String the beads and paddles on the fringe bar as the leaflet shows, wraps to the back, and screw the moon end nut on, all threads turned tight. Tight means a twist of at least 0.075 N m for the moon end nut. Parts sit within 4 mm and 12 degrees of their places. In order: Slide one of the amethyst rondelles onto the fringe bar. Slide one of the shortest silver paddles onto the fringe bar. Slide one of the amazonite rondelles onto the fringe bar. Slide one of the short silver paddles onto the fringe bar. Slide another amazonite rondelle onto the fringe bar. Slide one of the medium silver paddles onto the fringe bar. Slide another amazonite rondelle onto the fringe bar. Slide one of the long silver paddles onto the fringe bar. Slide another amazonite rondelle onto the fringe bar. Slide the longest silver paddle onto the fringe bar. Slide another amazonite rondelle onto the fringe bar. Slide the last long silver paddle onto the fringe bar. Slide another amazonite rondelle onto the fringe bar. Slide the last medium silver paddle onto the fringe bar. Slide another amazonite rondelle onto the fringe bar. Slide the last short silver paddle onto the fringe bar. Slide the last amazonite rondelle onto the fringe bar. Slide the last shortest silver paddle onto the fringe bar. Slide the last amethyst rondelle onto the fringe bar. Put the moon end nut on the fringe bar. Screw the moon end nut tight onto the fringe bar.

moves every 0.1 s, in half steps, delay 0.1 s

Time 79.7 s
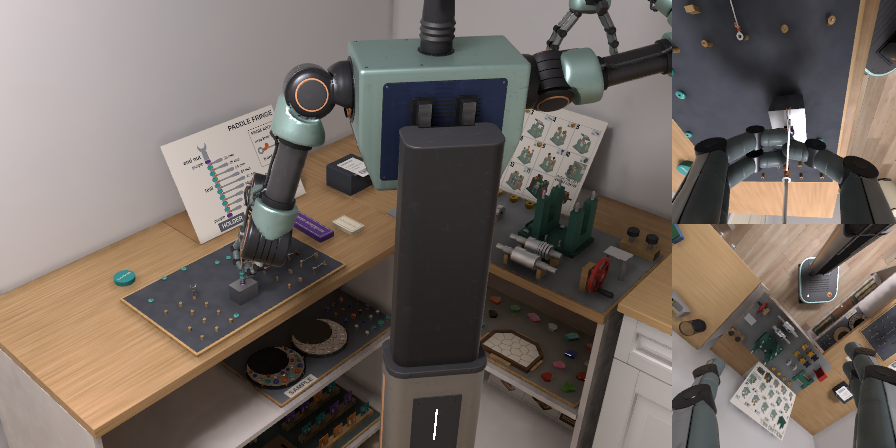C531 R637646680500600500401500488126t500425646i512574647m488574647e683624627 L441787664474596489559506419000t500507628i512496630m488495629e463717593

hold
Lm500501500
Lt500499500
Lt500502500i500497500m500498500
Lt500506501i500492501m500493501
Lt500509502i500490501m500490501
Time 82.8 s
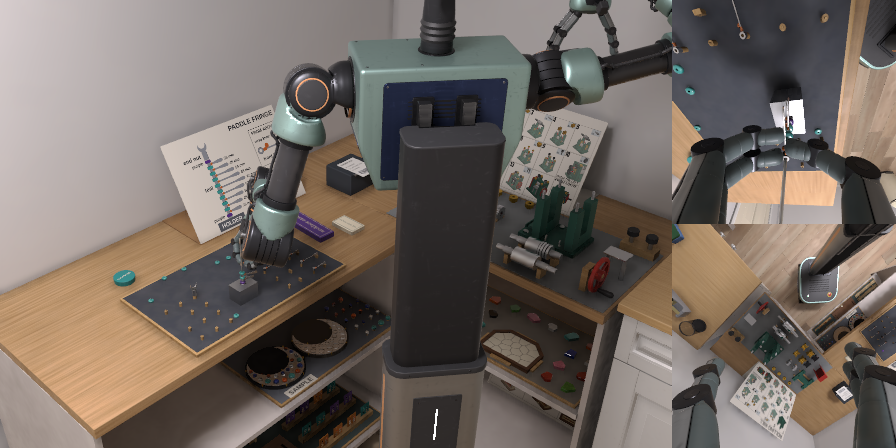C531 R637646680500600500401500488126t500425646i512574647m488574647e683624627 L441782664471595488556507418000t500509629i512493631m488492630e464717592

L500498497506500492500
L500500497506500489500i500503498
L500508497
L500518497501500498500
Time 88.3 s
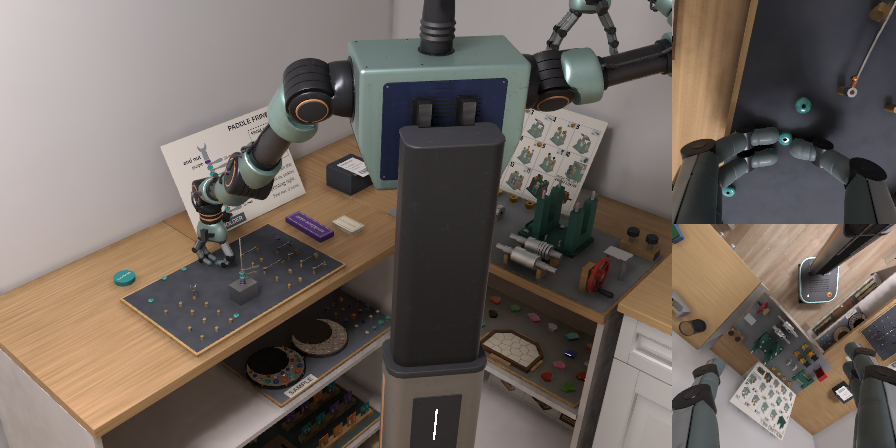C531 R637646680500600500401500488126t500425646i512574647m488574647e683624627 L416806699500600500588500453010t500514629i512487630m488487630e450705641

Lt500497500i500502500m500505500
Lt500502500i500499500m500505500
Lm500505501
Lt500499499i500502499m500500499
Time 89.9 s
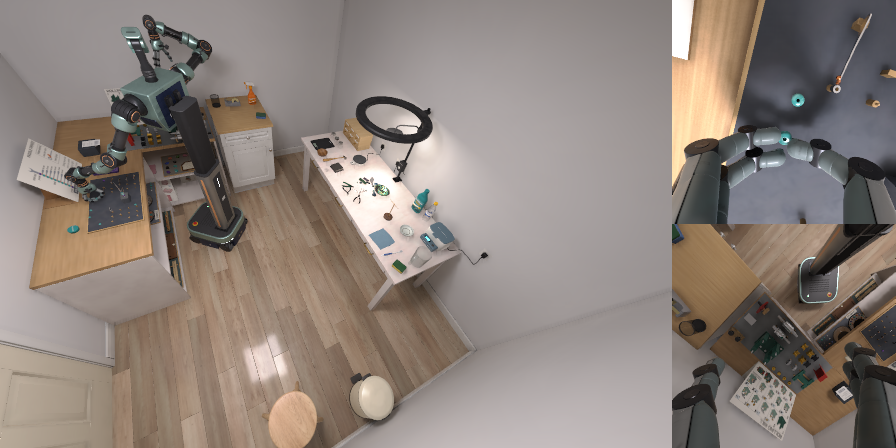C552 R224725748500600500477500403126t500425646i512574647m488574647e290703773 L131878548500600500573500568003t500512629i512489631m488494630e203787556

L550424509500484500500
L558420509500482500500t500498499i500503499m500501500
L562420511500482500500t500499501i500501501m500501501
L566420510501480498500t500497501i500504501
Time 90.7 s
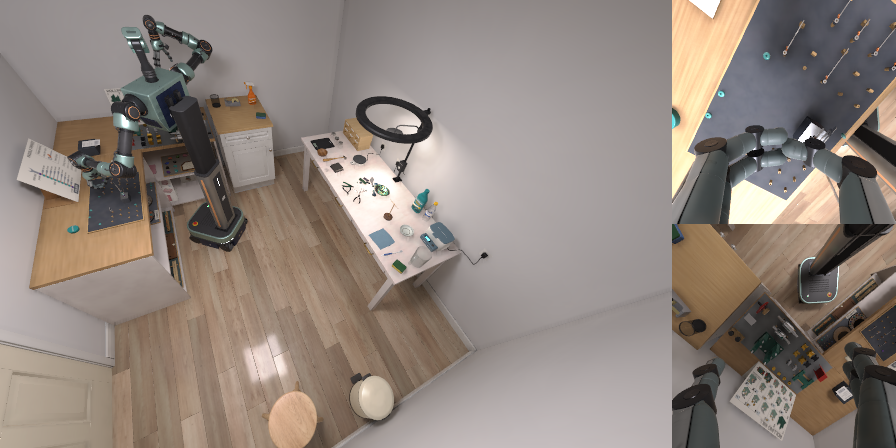C552 R225725748500600500477500403126t500425646i512574647m488574647e290703773 L156846552499600499553501585000t500507629i512495631m488496631e230781530

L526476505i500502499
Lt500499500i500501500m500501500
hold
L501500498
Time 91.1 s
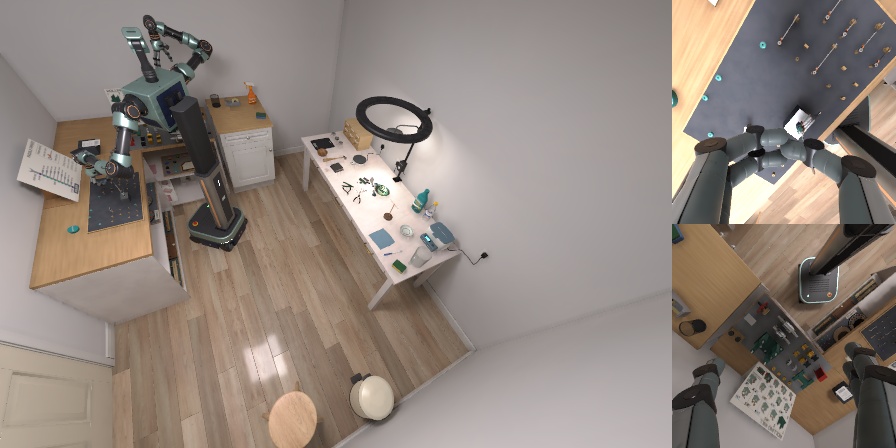C552 R225725748500600500477500403126t500425646i512574647m488574647e290703773 L161841553500600500549500587000t500506629i512496630m488496630e234774521

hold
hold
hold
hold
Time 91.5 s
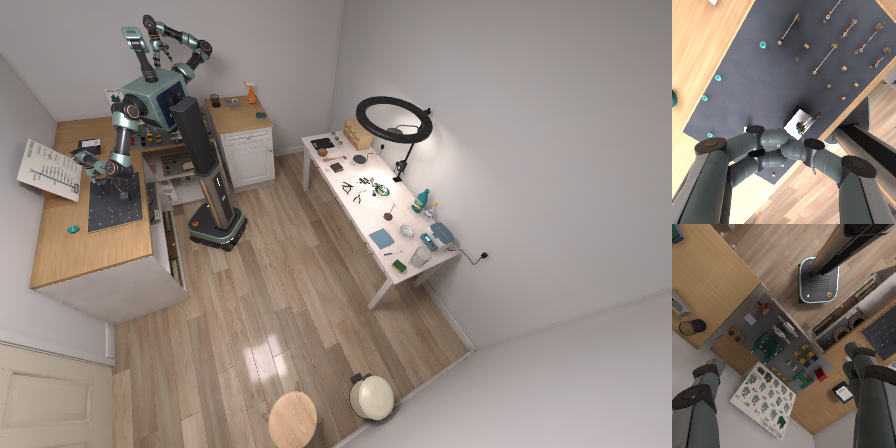C552 R225725748500600500477500403126t500425646i512574647m488574647e290703773 L161841553500600500549500587000t500506629i512496630m488496630e233773521

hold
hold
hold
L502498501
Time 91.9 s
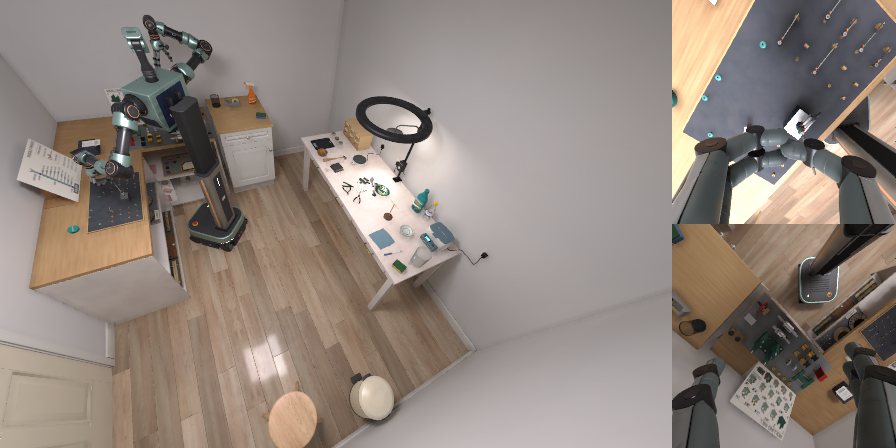C552 R224725748500600500477500403126t500425646i512574647m488574647e290703773 L161841553500600500549500587000t500506629i512496630m488496630e233773521

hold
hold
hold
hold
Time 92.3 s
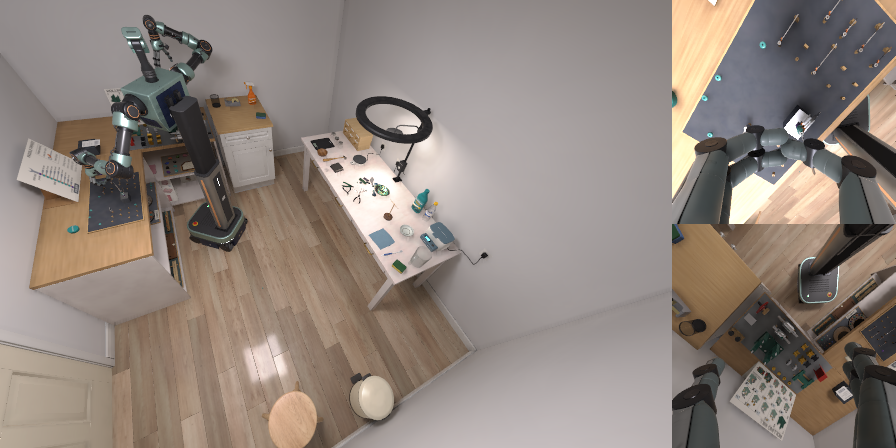C552 R225725748500600500477500403126t500425646i512574647m488574647e290703772 L161841553500600500549500587000t500506629i512496630m488496630e233774521

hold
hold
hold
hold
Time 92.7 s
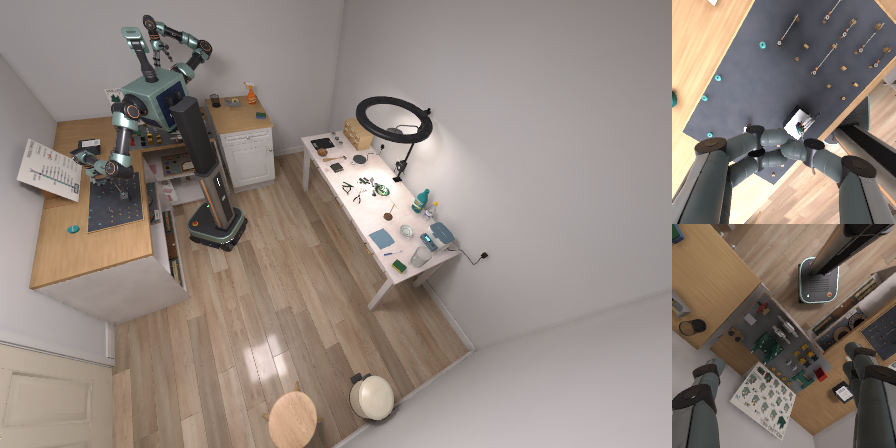C552 R225725748500600500477500403126t500425646i512574647m488574647e290703773 L161841553500600500549500587000t500506629i512496630m488496630e233774521

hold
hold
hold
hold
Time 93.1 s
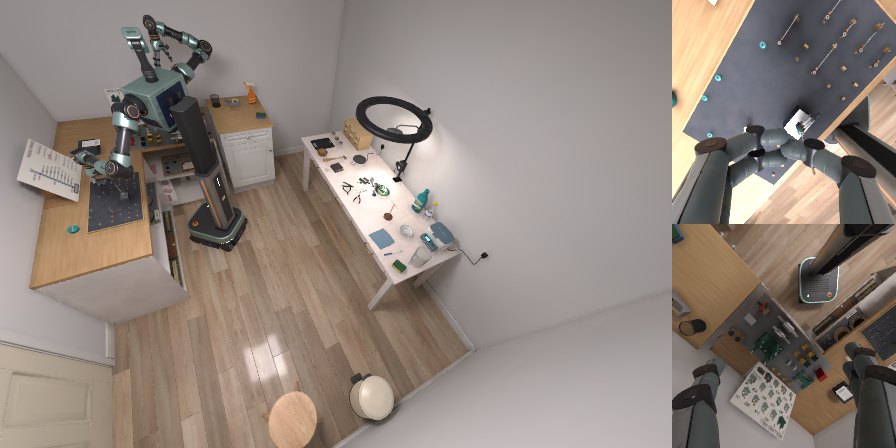C552 R225725748500600500477500403126t500425646i512574647m488574647e290703773 L161841553500600500549500587000t500506629i512496630m488496630e233774521

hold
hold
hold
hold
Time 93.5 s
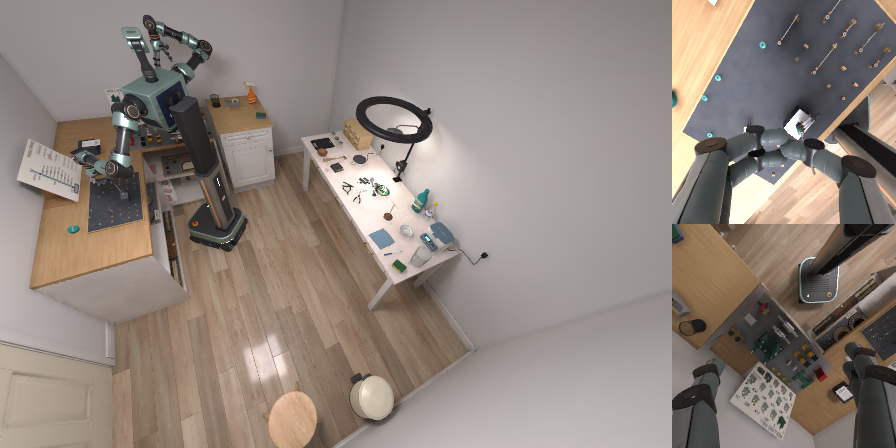C552 R225725748500600500477500403126t500425646i512574647m488574647e290703773 L161841553500600500549500587000t500506629i512496630m488496630e233774521

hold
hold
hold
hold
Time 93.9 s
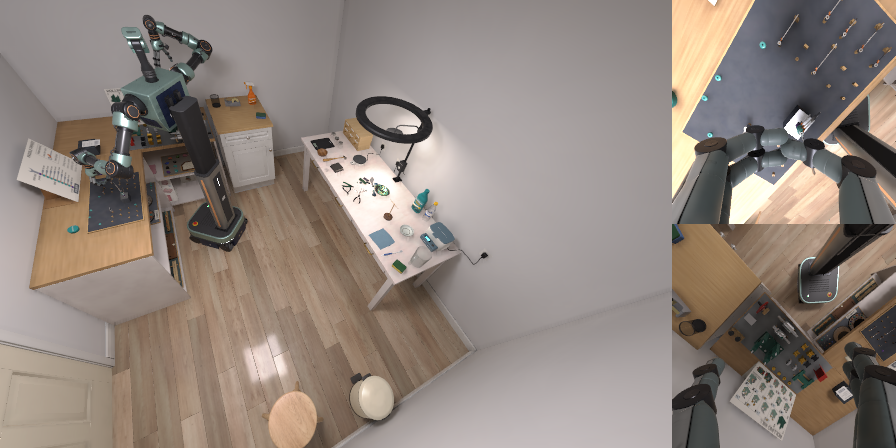C552 R225725748500600500477500403126t500425646i512574647m488574647e290703773 L161841553500600500549500587000t500506629i512496630m488496630e233774521

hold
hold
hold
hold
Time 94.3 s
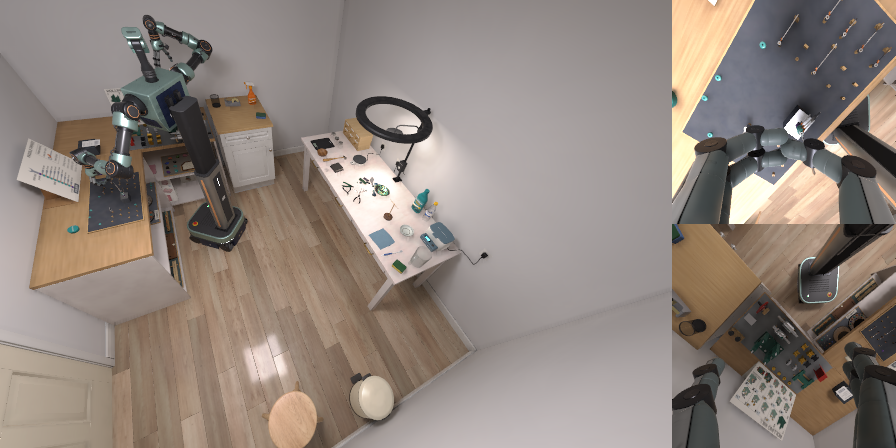C552 R225725748500600500477500403126t500425646i512574647m488574647e290703773 L161841553500600500549500587000t500506629i512496630m488496630e233774521

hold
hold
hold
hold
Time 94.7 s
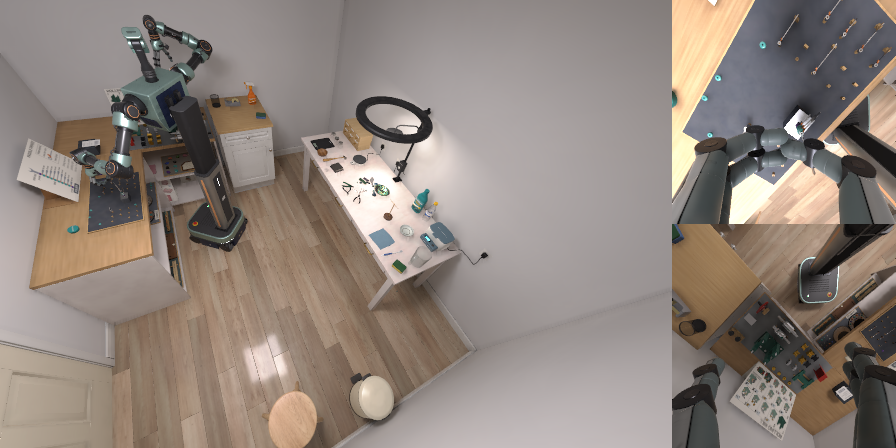C552 R225725748500600500477500403126t500425646i512574647m488574647e290703772 L161841553500600500549500587000t500506629i512496630m488496630e233774521

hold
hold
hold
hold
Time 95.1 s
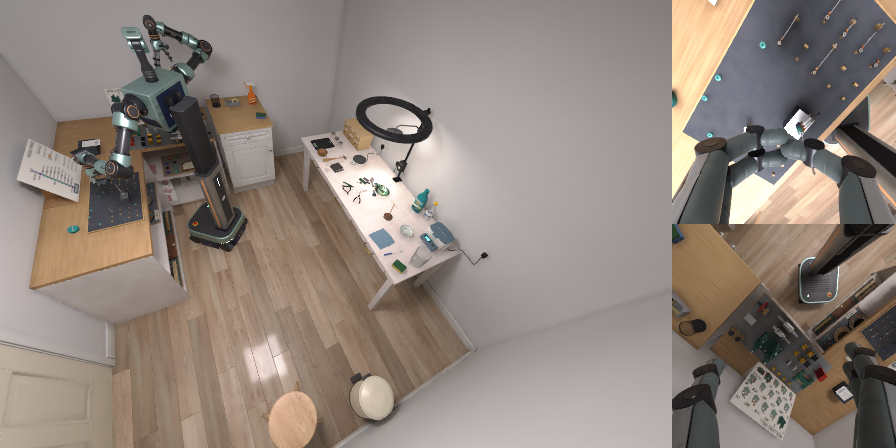C552 R225725748500600500477500403126t500425646i512574647m488574647e290703773 L161841553500600500549500587000t500506629i512496630m488496630e233774521

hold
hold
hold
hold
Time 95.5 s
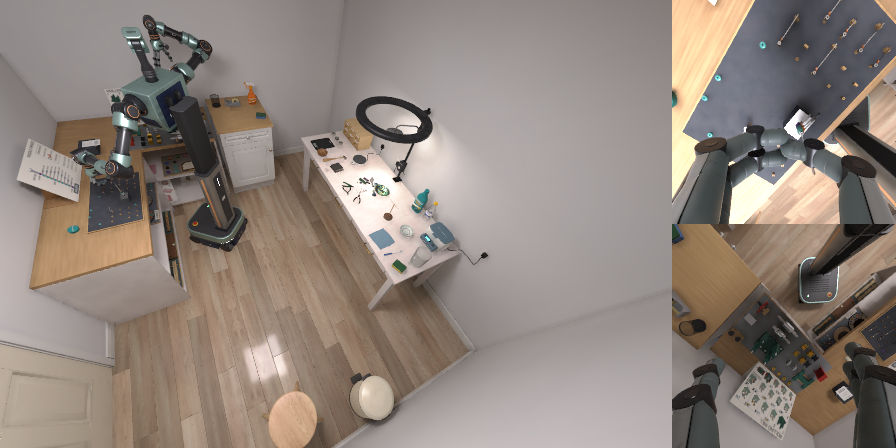C552 R225725748500600500477500403126t500425646i512574647m488574647e290703773 L161841553500600500549500587000t500506629i512496630m488496630e233774521

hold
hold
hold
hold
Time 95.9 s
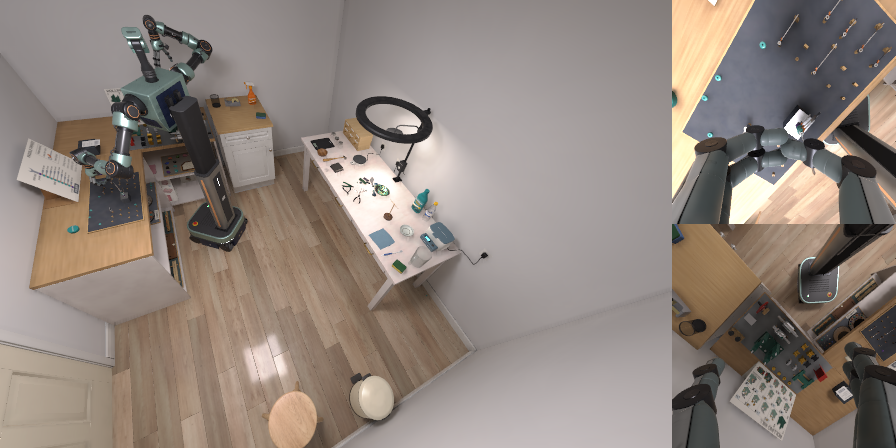C552 R225725748500600500477500403126t500425646i512574647m488574647e290703773 L161841553500600500549500587000t500506629i512496630m488496630e233774521

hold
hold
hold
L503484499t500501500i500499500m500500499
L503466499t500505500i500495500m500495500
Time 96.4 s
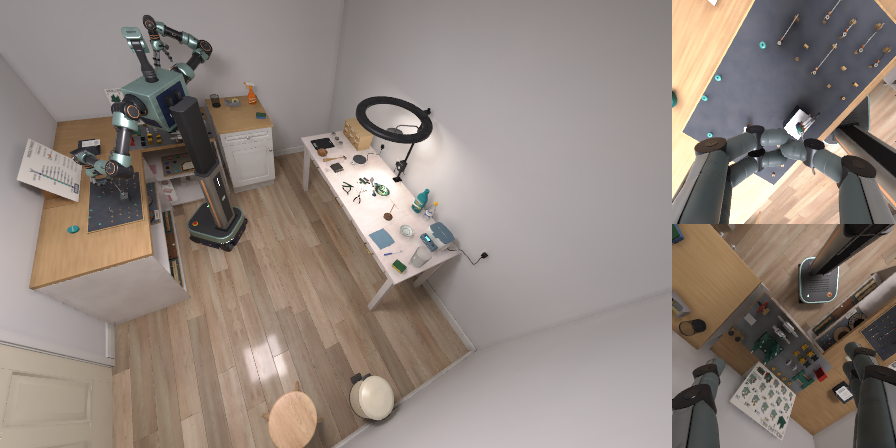C552 R225725748500600500477500403126t500425646i512574647m488574647e290703773 L161841553500600500549500587000t500506629i512496630m488496630e233774521

L503448499t500510502i500490501m500489501
L503442499t500511501i500489501m500488501
L503448499
L502464501m500495500
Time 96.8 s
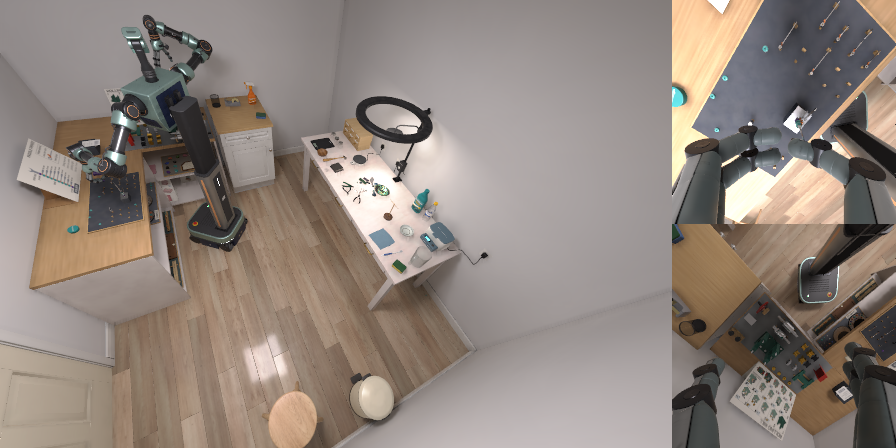C552 R225725748500600500477500403126t500425646i512574647m488574647e290703773 L161832553500600499549501587010t500514630i512488631m488488631e230765515

L502480501i500498500
hold
hold
hold
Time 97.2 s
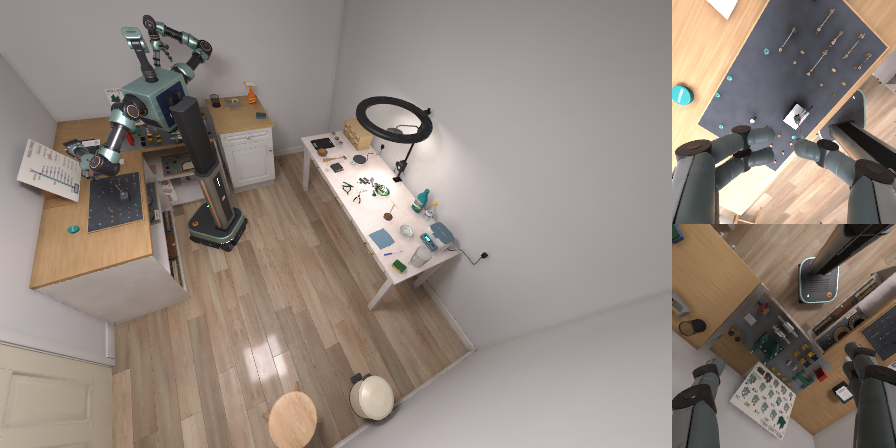C552 R224725748500600500477500403126t500425646i512574647m488574647e290703773 L161827553500600500549500587018t500518630i512484631m488483631e228759512

hold
B496501502
B490503504
B482504508
B475506511
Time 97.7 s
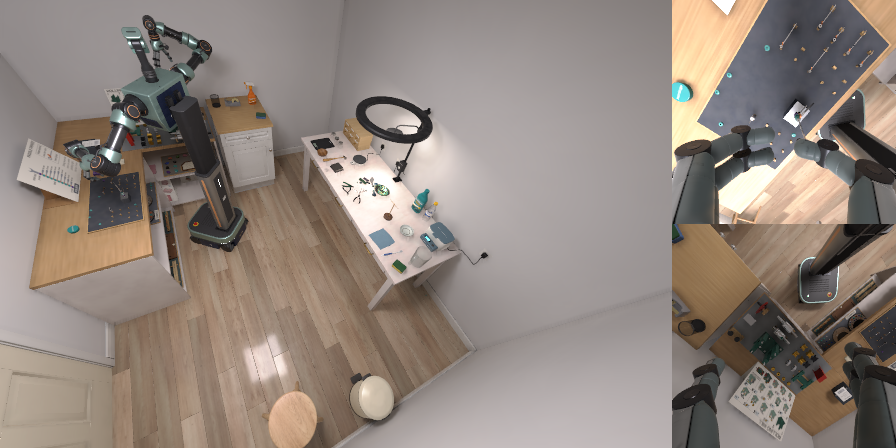C552 R224725747501600500478500403126t500425646i512574647m488574647e291703772 L162827552500600500548500588018t500518630i512483631m488483631e230758511

B468508514
B461510516
L504498495 B455510519
B449512522
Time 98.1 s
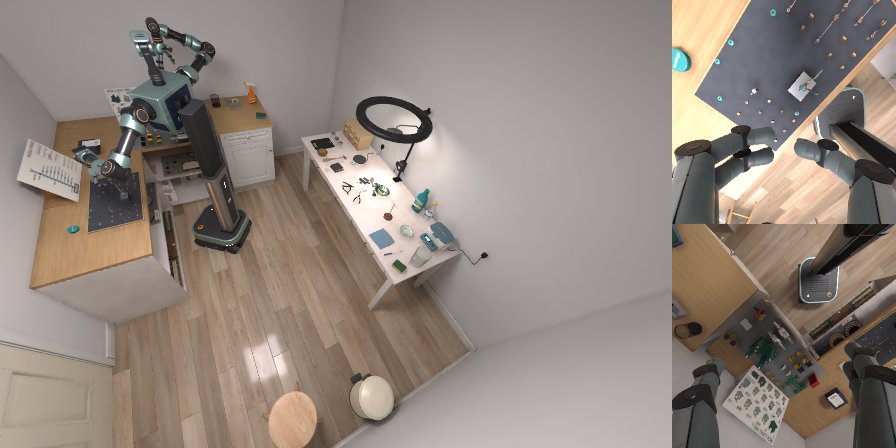C552 R234725737500600500482500402126t500425646i512574647m488574647e298703767 L181827540500600500544500590018t500518630i512483631m488483631e247758503

B443513525
B439514527
B436514528
B431516530
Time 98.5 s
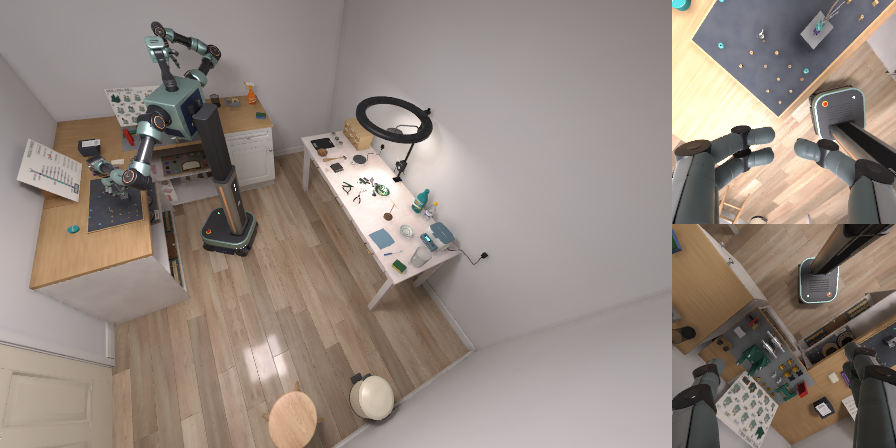C552 R249725724500600500489500401126t500425646i512574647m488574647e309703758 L210827523500600500538500593018t500518630i512483631m488483631e277758492

B428516531
B429516530
B427516531
B428517531
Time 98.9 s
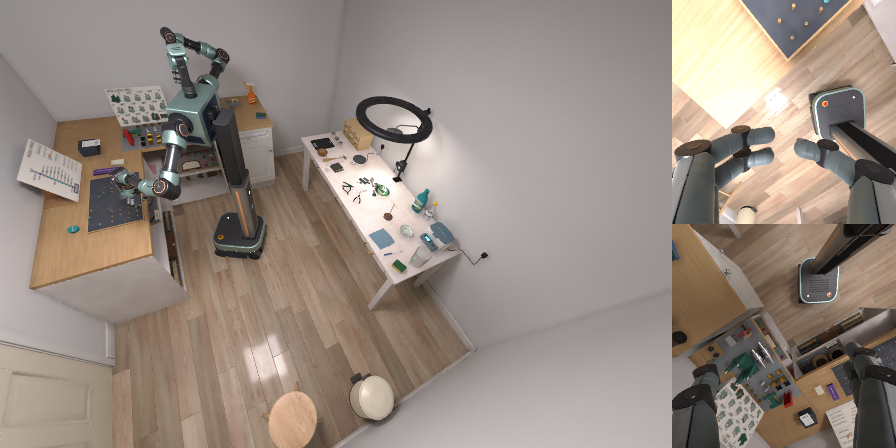C552 R267725710500600500497500400126t500425646i512574647m488574647e326703748 L244827507500600500530500595018t500518630i512483631m488483631e318758480

B429516531
B430516531
B430515530
B436515528
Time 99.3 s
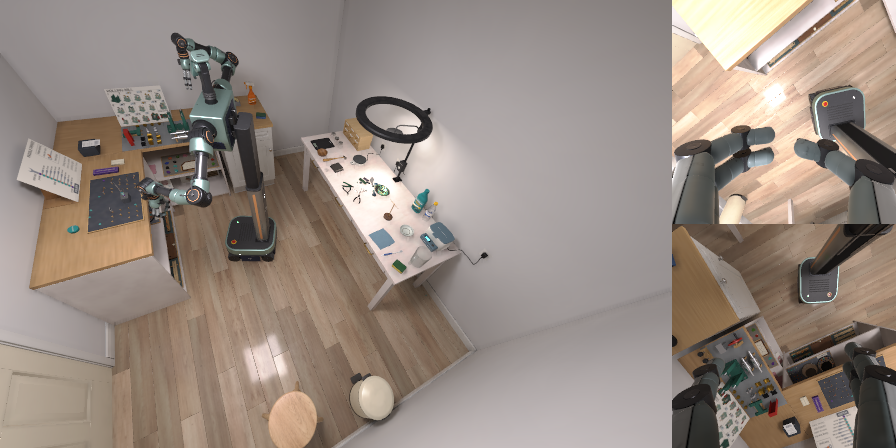C552 R290725695500600500507500400126t500425646i512574647m488574647e344703740 L288827490500600500520500598018t500518630i512483631m488483631e360759472

B439514526
B443513525
B448512523
B455511520
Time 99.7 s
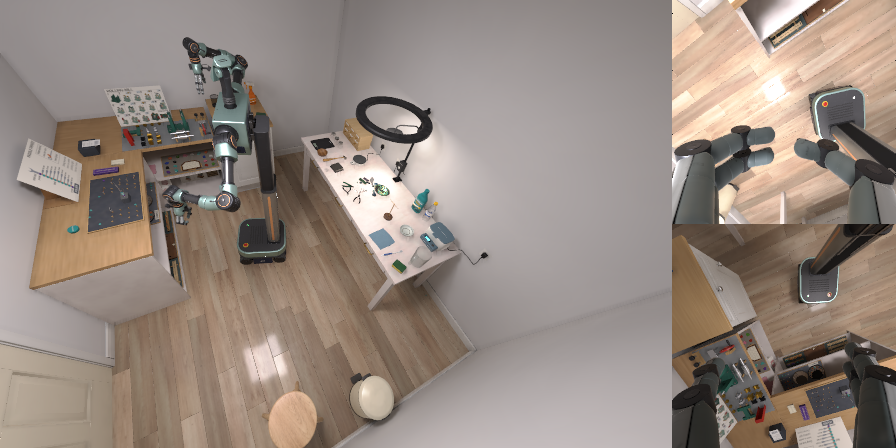C552 R308725686500600500514500401126t500425646i512574647m488574647e359703734 L319827482500600500514500599018t500518630i512483631m488483631e396758468

B460510517
B466508514
B474506511
B482504508
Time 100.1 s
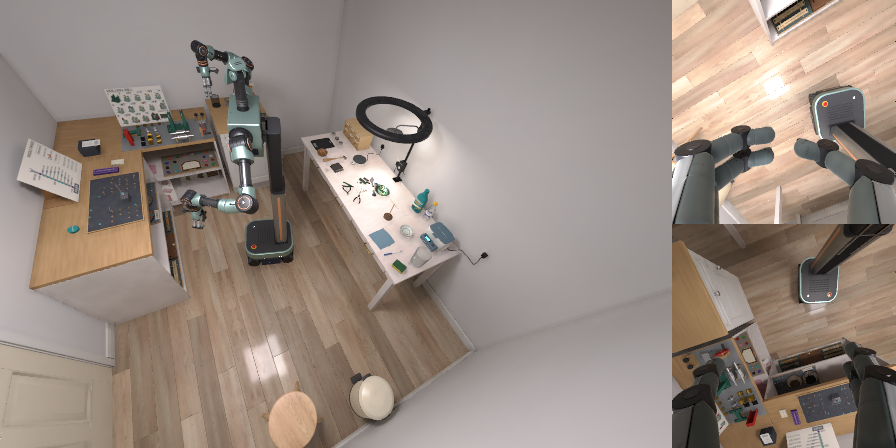C552 R321725680500600500519500402126t500425646i512574647m488574647e370703730 L343827477500600500509500600018t500518630i512483631m488483631e420758467

B489503505
hold
hold
hold
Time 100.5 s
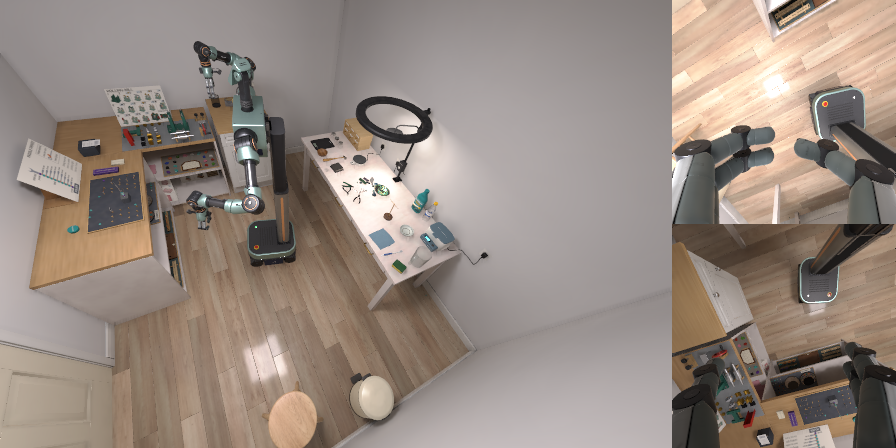C552 R325725679500600500521500402126t500425646i512574647m488574647e373703729 L351827476500600500507500600018t500518630i512483631m488483631e428758467

hold
hold
hold
hold
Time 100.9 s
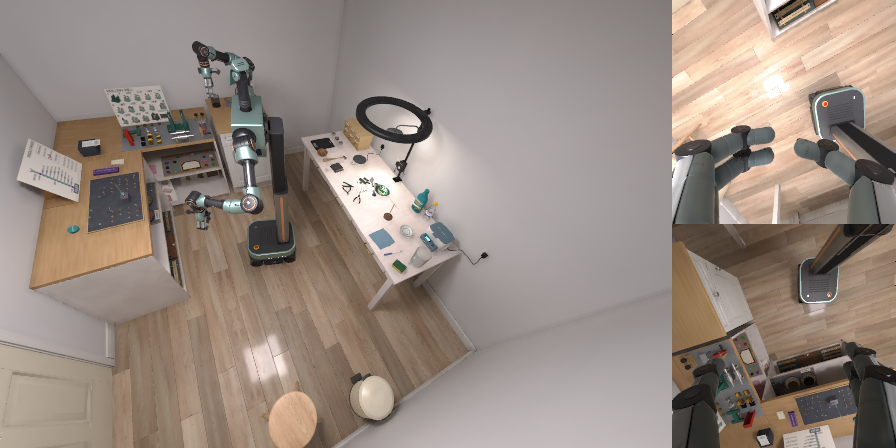C552 R324725679500600500521500402126t500425646i512574647m488574647e373703729 L349827476500600500507500600018t500518630i512483631m488483631e428759467

hold
hold
hold
hold
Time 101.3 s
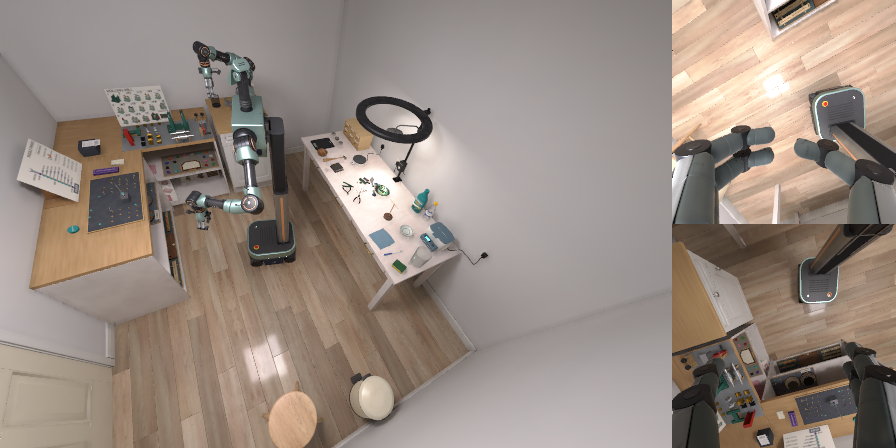C552 R324725679500600500521500402126t500425646i512574647m488574647e373703729 L350827476500600500507500600018t500518630i512483631m488483631e428759467

B500500503
B500500511
B500500522
B500500533
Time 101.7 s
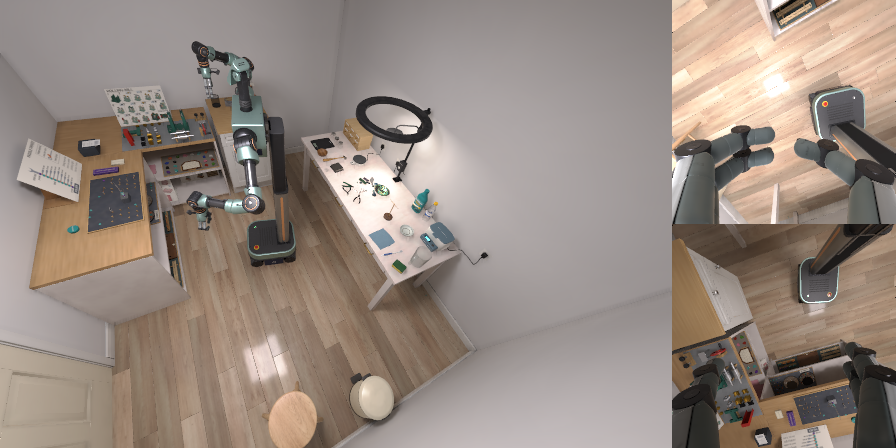C552 R323725677500600500523500403126t500425646i512574647m488574647e371703729 L352827475500600500505500600018t500518630i512483631m488483631e430758467

B500500544
B500500552
B500500561
B500500568
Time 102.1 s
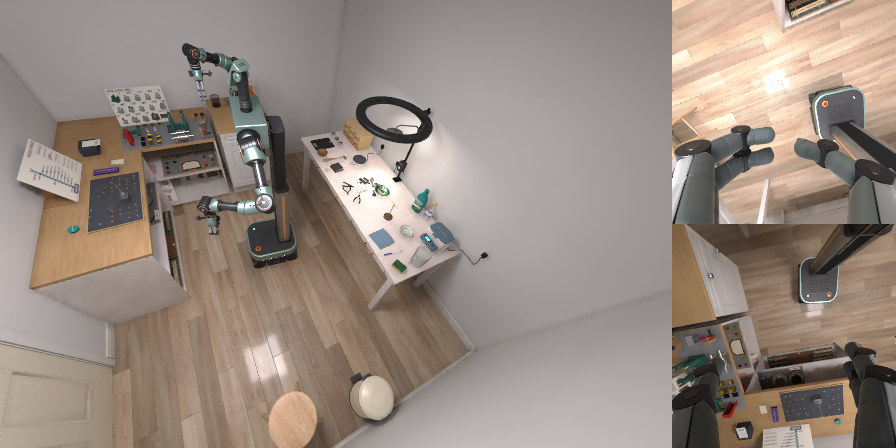C552 R313725664500600500535500406126t500425646i512574647m488574647e356703723 L369827467500600500492500600018t500518630i512483631m488483631e445759470

B500500573
B500500578
B500500582
B500500582
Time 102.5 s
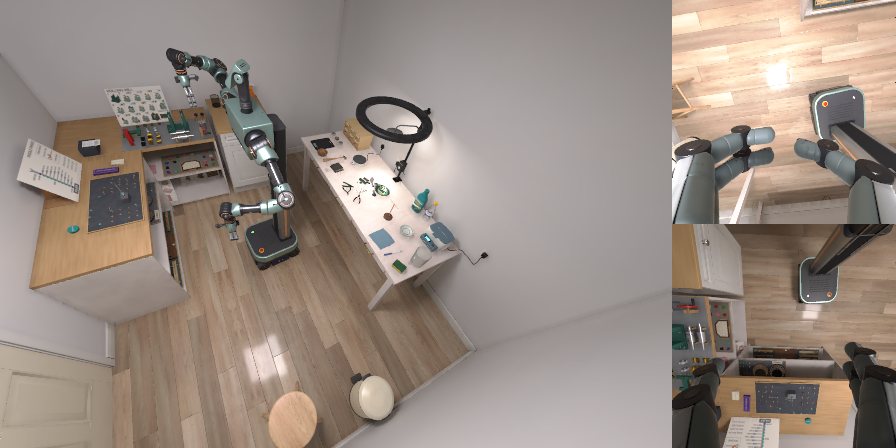C552 R301725641500600500555500416126t500425646i512574647m488574647e331703708 L398827461500600500470500596018t500518630i512483631m488483631e471758479

B500500584
B500500583
B500500578
B500500575
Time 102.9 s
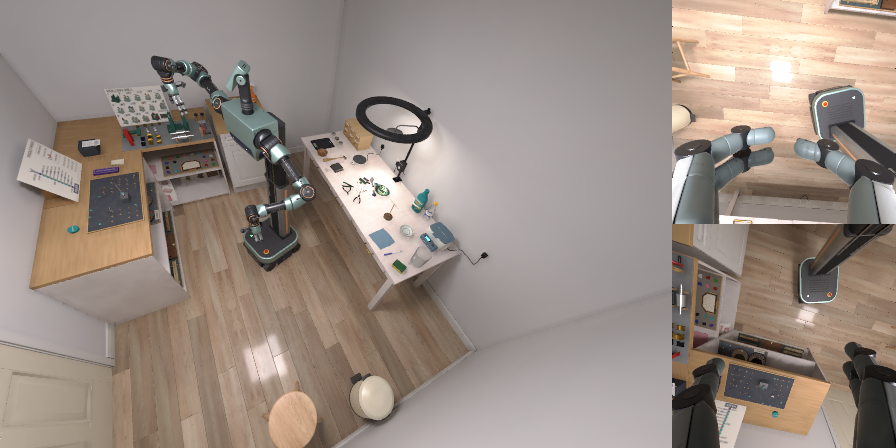C552 R293725612500600500573500432126t500425646i512574647m488574647e307703685 L431827461500600500448500586018t500518630i512483631m488483631e497758496

B500500569
B500500562
B500500555
B500500545
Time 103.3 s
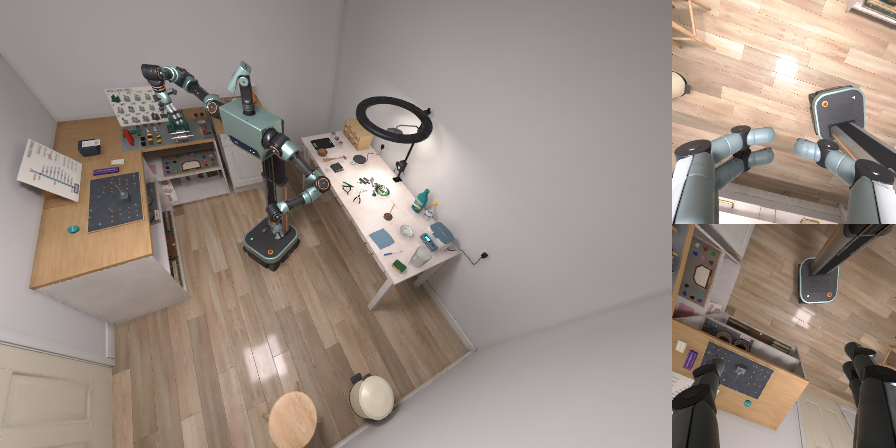C552 R293725591500600500584500446126t500425646i512574647m488574647e292703661 L455827466500600500434500575018t500518630i512483631m488483631e516758515

B500500536
B500500525
B500500514
hold
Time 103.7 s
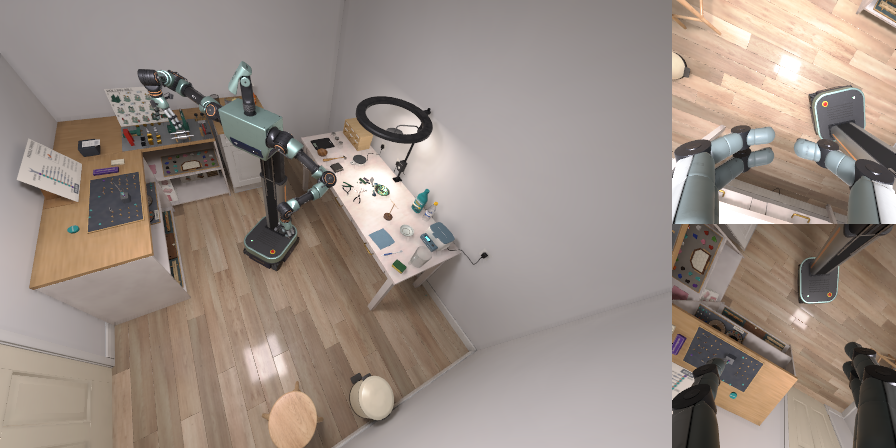C552 R294725577500600500590500456126t500425646i512574647m488574647e285703647 L469827471500600500426500567018t500518630i512483631m488483631e525758527

hold
hold
hold
hold
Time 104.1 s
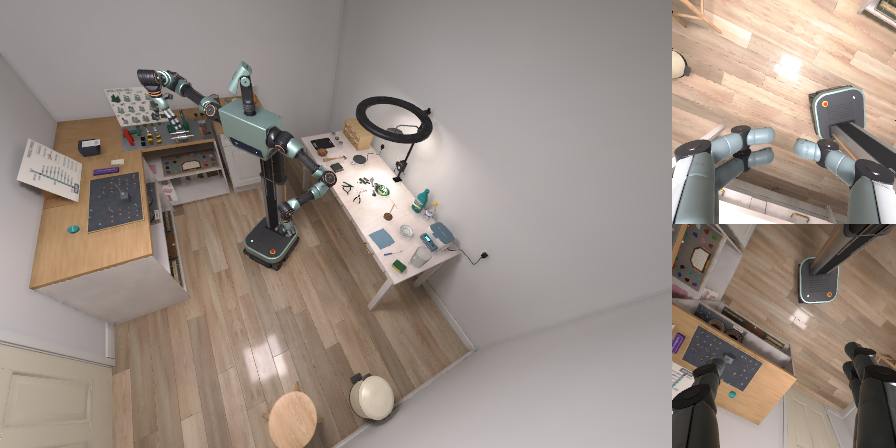C552 R294725577500600500590500456126t500425646i512574647m488574647e285703646 L470827472500600500426500567018t500518630i512483631m488483631e525758528

hold
B502503502
B506509505
B511516509
B516524512
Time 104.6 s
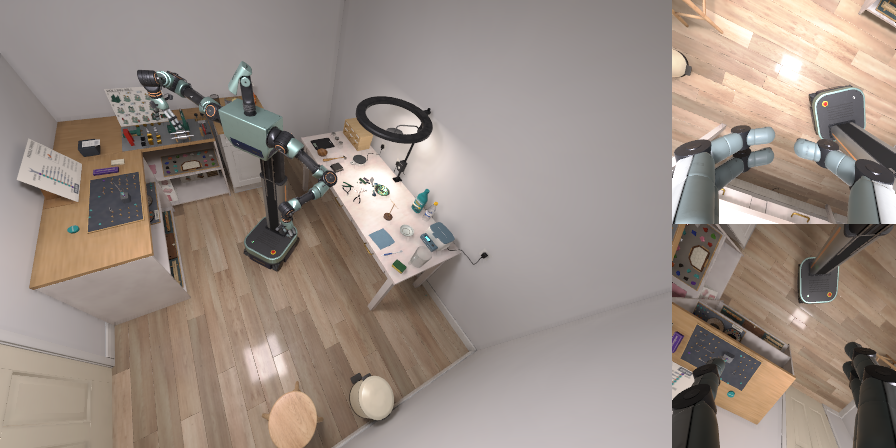C552 R295725576500600500590500456126t500425646i512574647m488574647e285703644 L471827471500600500425501567018t500518630i512483631m488483631e526759527

B520530516
B524537519
B527542522
B531547525
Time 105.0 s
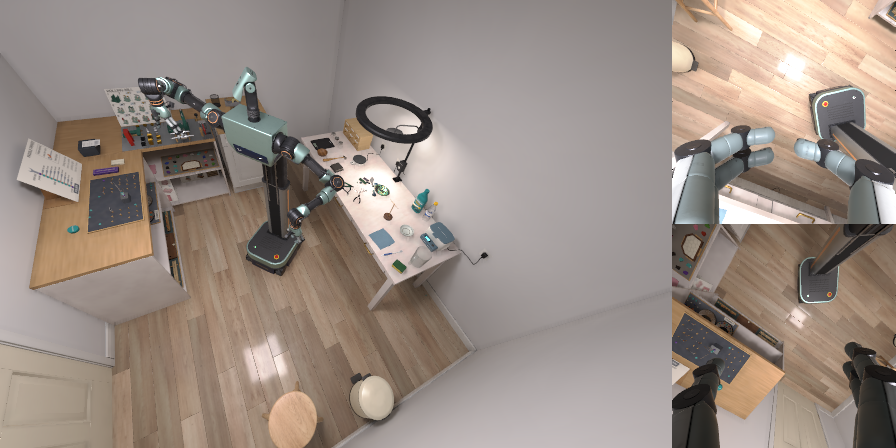C552 R305725554500600500592500461126t500425646i512574647m488574647e291703626 L486827459500600500422500563018t500518630i512483631m488483631e537758519

B534552528
B536556529
B537558530
B538561532
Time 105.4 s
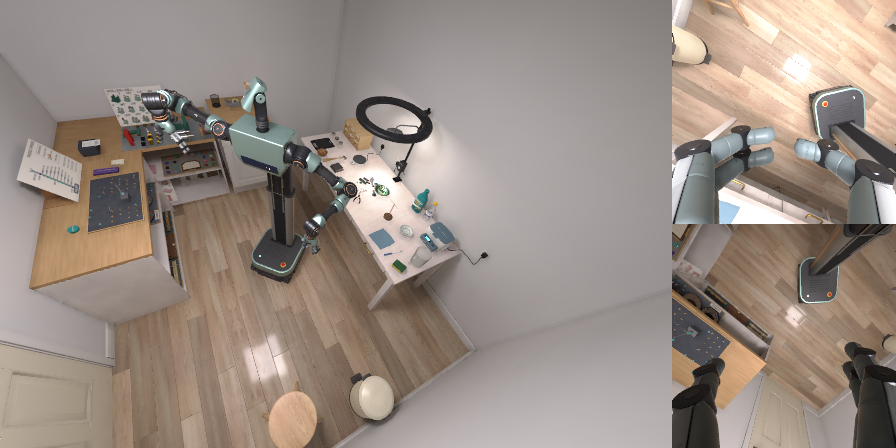C552 R322725523500600500595500469126t500425646i512574647m488574647e302703595 L511827443500600500417500556018t500518630i512483631m488483631e556759508

B539561533
B540563533
B540562532
B539561532
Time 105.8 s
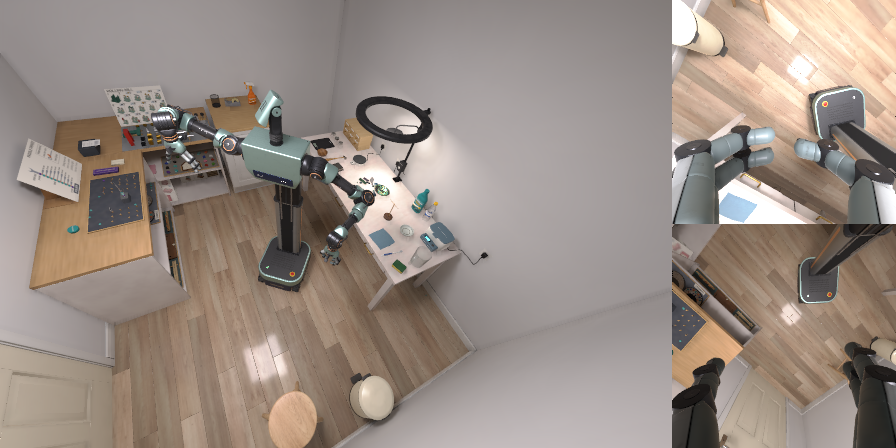C552 R347725489500600500598500478126t500425646i512574647m488574647e319703559 L542827427500600500412500548018t500518630i512483631m488483631e580758496

B536556530
B534554529
B532550526
B530547525
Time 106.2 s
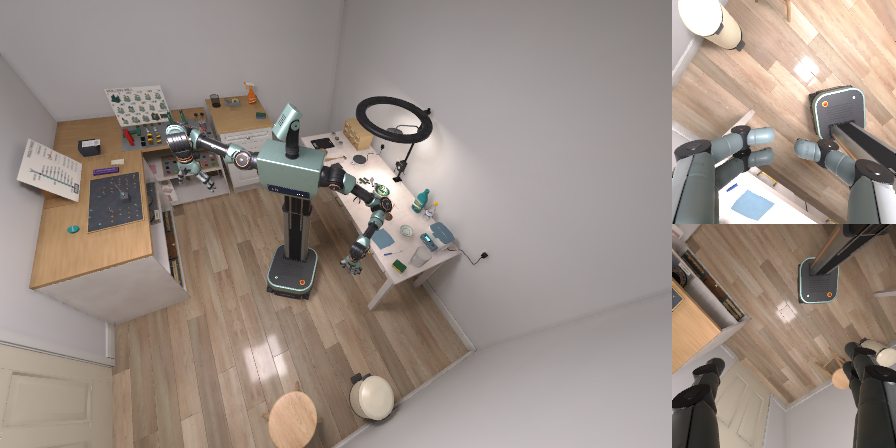C552 R369725462500600501599501485126t500425646i512574647m488574647e338703526 L568828415500600500409500541018t500518630i512483631m488483631e603758487

B526540521
B523535519
B519527515
B514521512
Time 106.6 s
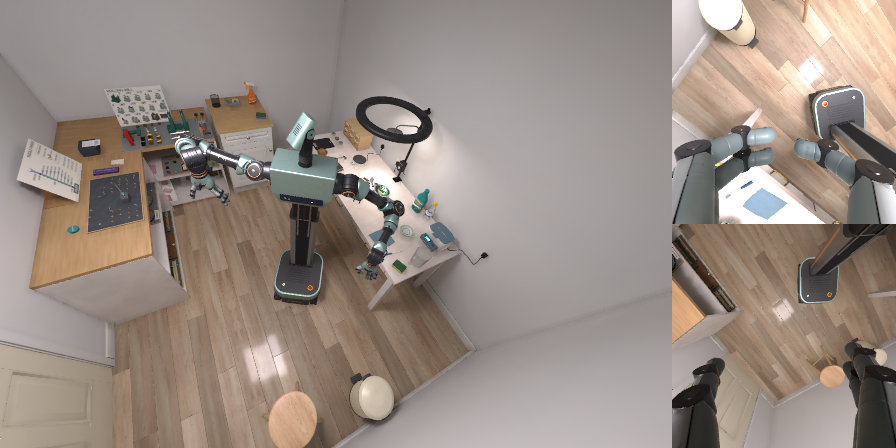C552 R391724440499600500600501492126t500425646i512574647m488574647e354703504 L593827408500600500406500535018t500518630i512483631m488483631e621758481

B509514508
B505508504
hold
hold
